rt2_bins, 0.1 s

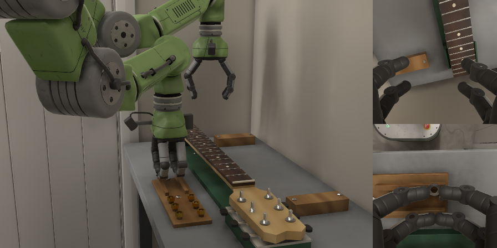R 325 178 880, 0 0 -100, -2 100 0, 10, tips 18 -13 131, 18 13 131, -18 6 129, -18 -6 129. L 482 413 1014, 0 0 -100, -97 26 0, 66, tips 19 41 146, 18 -41 146, -18 -41 146, -18 41 146. Base. Camera 159 -706 1222, 22 94 -24, 97 -23 0

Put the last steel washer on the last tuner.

0 128 127 136 128 128 131 255 128 128 128 128 128 128 128 128 128 128 128 128 128 128 128 128 128 128 121 128 128 128 128 128 128 128 128 128 128 128 128 128 128 128
